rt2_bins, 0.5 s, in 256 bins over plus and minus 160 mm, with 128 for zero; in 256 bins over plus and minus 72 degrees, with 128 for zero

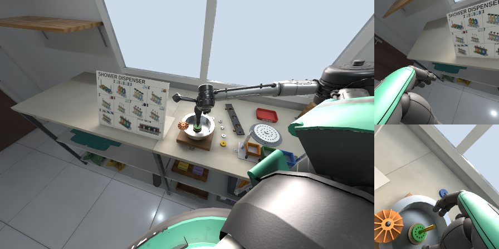R 430 -335 132, 1 -1 -100, 77 -63 1, 61, tips 15 8 124, 24 85 125, 7 85 125, -10 40 66, -21 39 60. L 380 196 391, 0 0 -100, -100 0 0, 96, tips 15 12 123, 21 -106 124, 4 -106 125, -13 -107 122, -28 -104 102. Base. Head -32 45. Camera 81 -44 555, 58 -37 -72, -53 -85 2

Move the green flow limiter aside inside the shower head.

0 128 128 84 129 129 128 92 128 128 128 128 128 128 128 128 128 128 128 128 128 128 128 128 128 128 128 128 128 0 128 128 128 128 128 128 128 128 128 128 128 128 128 128 128 128 128 128 128 128
